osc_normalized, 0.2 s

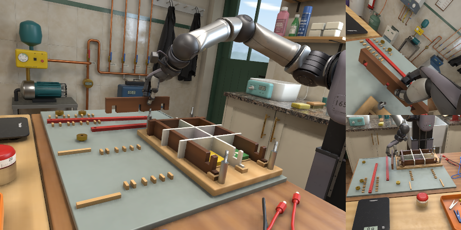R 588 -359 113, 20 1 -98, 1 -100 -1, 11, tips 12 30 104, 16 50 105, 4 57 106, -10 49 102. Base. Camera 917 269 261, -54 -80 -25, -84 53 12

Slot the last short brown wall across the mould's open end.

[-0.062, 0.196, 0.112, -0.011, -0.005, -0.014, 1.00, 0.000, 0.000, 0.000, 0.000, 0.000, 0.000, 0.000, 0.000, 0.000, 0.000, 0.000, 0.000, 0.000, 0.000, 0.000]
